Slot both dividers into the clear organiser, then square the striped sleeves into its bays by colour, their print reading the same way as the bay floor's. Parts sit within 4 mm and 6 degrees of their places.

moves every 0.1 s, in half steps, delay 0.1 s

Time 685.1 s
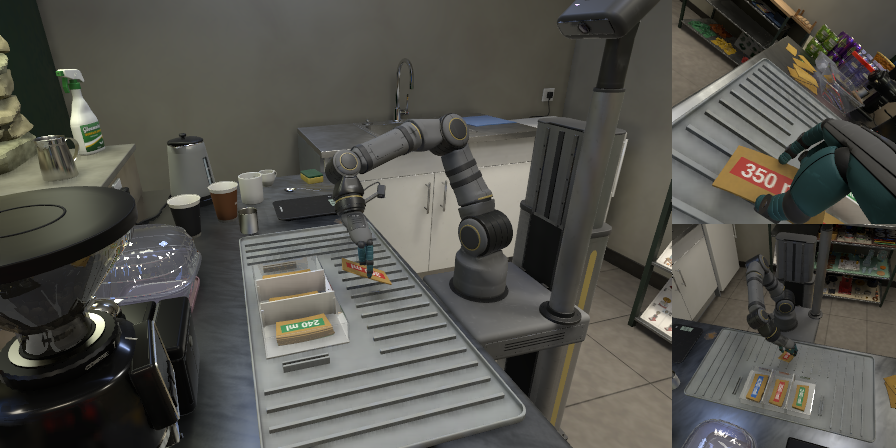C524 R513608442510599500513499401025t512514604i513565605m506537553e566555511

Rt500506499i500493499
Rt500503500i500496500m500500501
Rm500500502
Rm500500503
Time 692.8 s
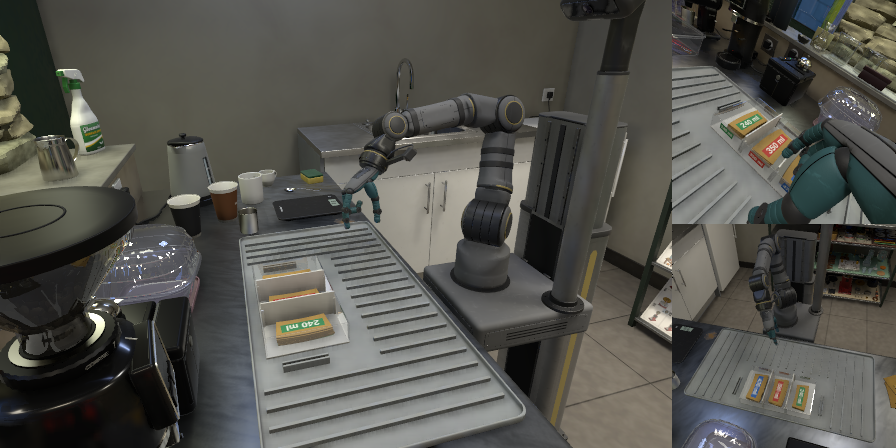C524 R513587455511595470409497459040t513504604i513575605m505536562e600545514

R529500521498526495500
hold
R506500506499506497500
hold
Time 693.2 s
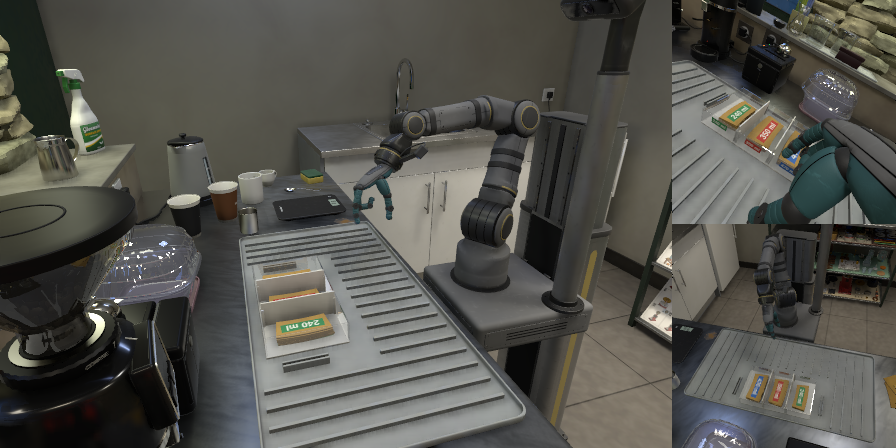C524 R518587459508594467404499473040t513504604i513575605m505536562e610548514

hold
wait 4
R496500500
hold
hold
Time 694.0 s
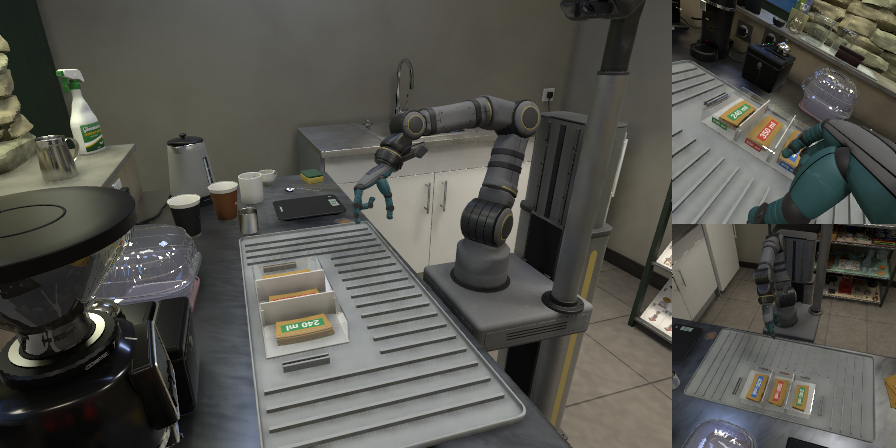C524 R518587459509594467404500474040t513504604i513575605m505536562e610548514

hold
hold
hold
hold
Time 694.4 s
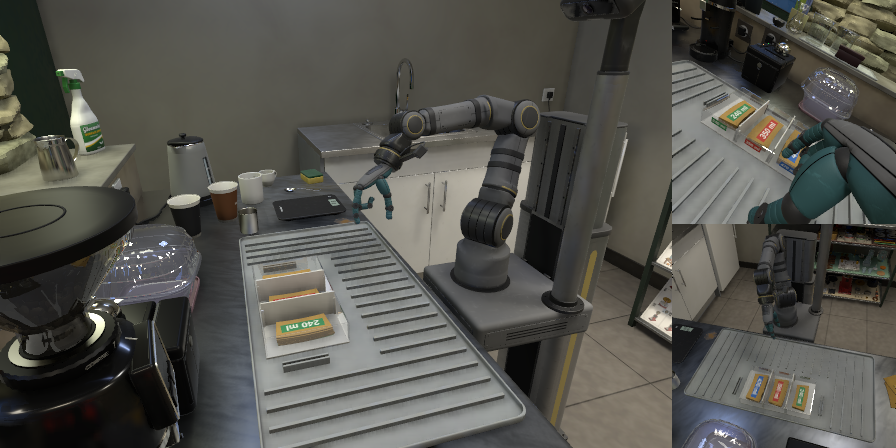C524 R518587459509594467404500474040t513504604i513575605m505536562e610548514

hold
hold
hold
hold
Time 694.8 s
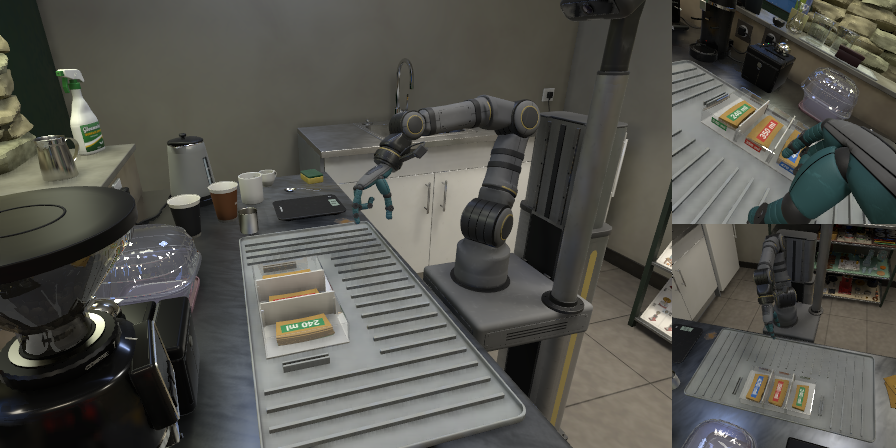C524 R518587459509594467404500474040t513504604i513575605m505536562e610548514

done
